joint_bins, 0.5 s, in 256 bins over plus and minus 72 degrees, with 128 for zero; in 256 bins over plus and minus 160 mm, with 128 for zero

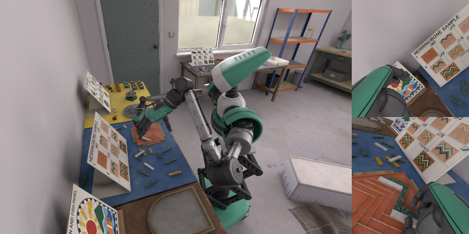R joints 73 37 -67 53 114 -70 -56, 597 -188 25, -21 21 -95, 45 89 10, 10, tips 17 29 107, 17 65 108, 7 43 74, -10 41 66, -21 39 59. L joints 93 64 -35 112 74 -115 44, 446 318 403, 0 0 -100, -98 -19 0, 96, tips 15 12 123, 21 -106 124, 4 -106 125, -13 -107 122, -28 -104 102. Torso joints 225. Base. Camera 383 881 837, -2 -84 -55, -100 1 3

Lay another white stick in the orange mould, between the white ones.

131 122 118 159 106 152 174 29 128 128 128 128 128 128 128 128 128 128 128 128 128 128 128 128 128 128 128 128 128 128 255 128 128 128 128 128 128 128 128 128 128 128 128 128 128 128 128 128 128 128
